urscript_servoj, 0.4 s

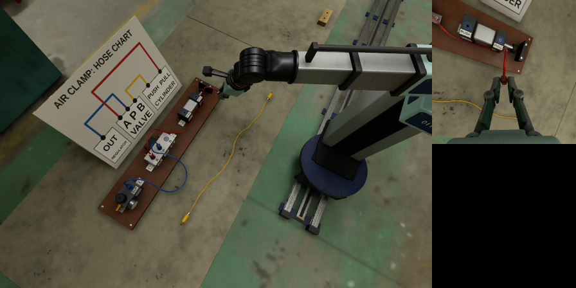R joints 62 88 122 115 -15 -72 7, 351 -700 123, -9 -37 -93, -91 -35 23, 15. Torso joints 689. Base. Camera 773 -520 793, -34 -14 -93, -49 87 4
servoj([1.0891, 1.5353, 0.122, 0.115, -0.2689, -1.2529, 0.1262])
rq_move(216)
set_torso([0.689])
set_base([0.000, 0.000, 0.0000])

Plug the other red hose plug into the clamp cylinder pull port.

servoj([1.0690, 1.4979, 0.119, 0.113, -0.3594, -0.9795, 0.4542])
rq_move(255)
